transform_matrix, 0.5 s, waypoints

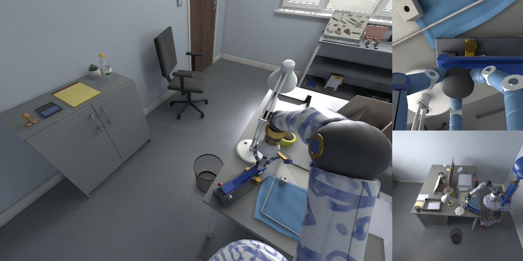R 523 160 124, -1 -3 -100, -54 84 -2, 35, tips 0 -25 144, 20 15 144, -25 12 145. Base. Head 31 46. Camera 9 193 764, 59 36 -72, 52 -85 0
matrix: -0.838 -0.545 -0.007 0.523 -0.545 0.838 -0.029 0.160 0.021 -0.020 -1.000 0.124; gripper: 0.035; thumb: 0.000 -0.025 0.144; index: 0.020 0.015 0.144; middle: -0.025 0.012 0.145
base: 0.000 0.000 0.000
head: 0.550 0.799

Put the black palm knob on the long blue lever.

matrix: -0.839 -0.545 -0.007 0.523 -0.544 0.838 -0.029 0.160 0.021 -0.020 -1.000 0.121; gripper: 0.021; thumb: 0.000 0.008 0.125; index: -0.017 -0.009 0.115; middle: 0.016 -0.009 0.114
